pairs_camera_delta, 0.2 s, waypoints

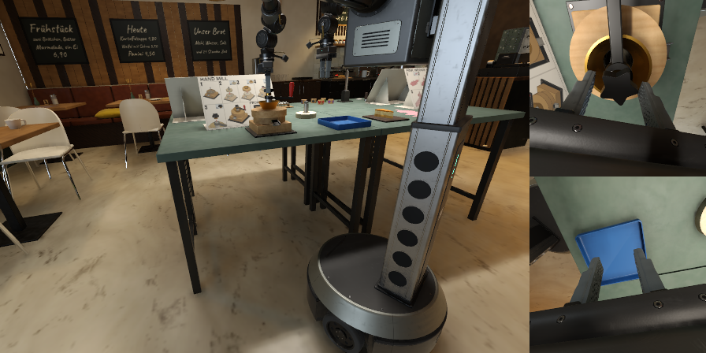R 295 -499 1174, 3 92 40, -29 -37 88, 42. L 17 -410 1130, 4 92 40, 0 40 -92, 57. Base. Camera 1049, -4 -92 -40

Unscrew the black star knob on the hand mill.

R: position x=+0 y=+0 z=+0 | L: position x=+0 y=-1 z=+0 rotation rx=+0.5 ry=+12.6 rz=+5.4 grip=-39 | base forward=+0 left=+0 turn_left=+0.0
